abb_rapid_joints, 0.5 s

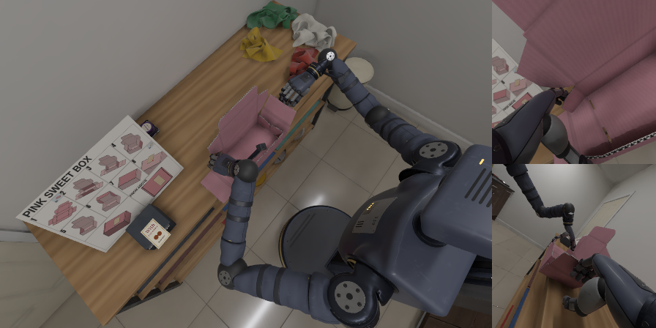R joints 41 36 -9 76 105 -91 -64, 564 -243 946, 9 53 -85, 13 83 53, 39, tips 15 20 124, 21 74 125, 4 74 125, -12 75 122, -27 77 110. L joints 58 30 -53 106 34 -95 56, 580 123 912, 0 0 -100, -100 -4 0, 96, tips 15 23 116, 20 -117 116, 4 -118 116, -12 -116 116, -28 -113 96. Torso joints 629. Base. Camera 311 287 1749, 26 -25 -93, -76 -65 -4
T_ROB_R: MoveAbsJ [41.0,36.4,-9.2,76.5,104.8,-91.5,-64.3], vmax, fine, tool0;
T_ROB_R: g_MoveTo 38.8;
T_ROB_R: Set_thumb [15.4,19.9,124.3];
T_ROB_R: Set_index [20.7,73.8,125.2];
T_ROB_R: Set_middle [4.0,73.6,125.4];
T_ROB_R: Set_ring [-12.4,75.1,121.6];
T_ROB_R: Set_little [-27.0,77.0,109.6];
T_ROB_L: MoveAbsJ [58.5,30.3,-53.4,106.4,34.1,-95.5,55.9], vmax, fine, tool0;
T_ROB_L: g_MoveTo 96.0;
T_ROB_L: Set_thumb [15.3,22.7,116.3];
T_ROB_L: Set_index [20.4,-116.7,116.4];
T_ROB_L: Set_middle [4.4,-118.4,116.3];
T_ROB_L: Set_ring [-12.0,-115.6,116.1];
T_ROB_L: Set_little [-28.2,-113.1,95.9];
Set_torso [629.1];
Set_base [0.0,0.0,0.0];

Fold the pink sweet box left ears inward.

T_ROB_R: MoveAbsJ [50.9,33.1,-18.1,77.1,99.1,-96.2,-59.3], vmax, fine, tool0;
T_ROB_R: g_MoveTo 39.9;
T_ROB_R: Set_thumb [15.5,19.3,124.4];
T_ROB_R: Set_index [20.7,73.8,125.6];
T_ROB_R: Set_middle [4.0,74.2,125.5];
T_ROB_R: Set_ring [-12.5,75.0,121.6];
T_ROB_L: MoveAbsJ [58.4,30.3,-53.4,106.3,34.3,-95.4,55.8], vmax, fine, tool0;
T_ROB_L: Set_thumb [15.4,24.4,116.4];
T_ROB_L: Set_index [21.3,-115.8,117.2];
T_ROB_L: Set_middle [4.4,-119.0,116.9];
T_ROB_L: Set_ring [-12.1,-114.7,117.1];
T_ROB_L: Set_little [-28.2,-111.1,97.0];
